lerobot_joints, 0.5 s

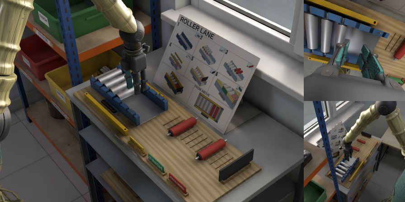R joints 147 0 -10 118 10 -30 -1, 643 -302 114, 0 0 -100, -28 -96 0, 36. Torso joints 598. Camera -384 -1183 1128, 61 48 -63, 59 -81 -5
{"j1.pos": 147.3, "j2.pos": 0.4, "j3.pos": -9.5, "j4.pos": 118.1, "j5.pos": 10.1, "j6.pos": -29.6, "j7.pos": -0.8, "grip.pos": 32, "t1.pos": 598.3}

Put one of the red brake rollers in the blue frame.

{"j1.pos": 148.8, "j2.pos": 8.6, "j3.pos": -18.8, "j4.pos": 117.2, "j5.pos": 5.3, "j6.pos": -30.6, "j7.pos": -8.7, "grip.pos": 32, "t1.pos": 599.1}
